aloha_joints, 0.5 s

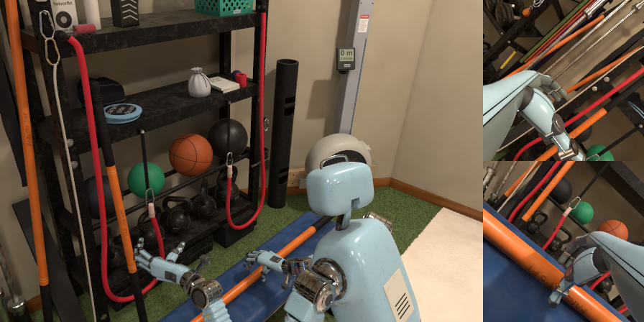R joints 49 41 -58 131 -27 -84 73, 570 -31 476, 25 1 -97, 96 9 25, 66, tips 17 49 128, 25 131 127, 6 130 128, -11 131 122, -27 134 106. L joints 24 43 38 131 36 -44 103, 658 361 808, 69 -72 0, -72 -69 -5, 108, tips 16 -23 127, 25 -155 128, 7 -156 127, -12 -156 123, -28 -156 103. Torso joints 23. Camera -199 936 1660, 59 -65 -47, -73 -68 3
[0.417, 0.751, 0.657, 2.284, 0.622, -0.761, 1.804, 1.00, 0.016, -0.023, 0.127, 0.025, -0.155, 0.128, 0.007, -0.156, 0.127, -0.012, -0.156, 0.123, -0.028, -0.156, 0.103, 0.853, 0.720, -1.009, 2.285, -0.463, -1.470, 1.268, 0.61, 0.017, 0.049, 0.128, 0.025, 0.131, 0.127, 0.006, 0.130, 0.128, -0.011, 0.131, 0.122, -0.027, 0.134, 0.106, 0.023]

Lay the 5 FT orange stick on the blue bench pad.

[0.416, 0.749, 0.654, 2.282, 0.621, -0.760, 1.802, 1.00, 0.016, -0.023, 0.126, 0.025, -0.154, 0.128, 0.007, -0.156, 0.127, -0.011, -0.156, 0.122, -0.028, -0.156, 0.103, 0.971, 0.782, -0.847, 2.431, -0.259, -1.598, 1.162, 1.00, 0.016, 0.024, 0.127, 0.025, 0.153, 0.127, 0.006, 0.155, 0.127, -0.011, 0.153, 0.122, -0.028, 0.157, 0.102, 0.024]
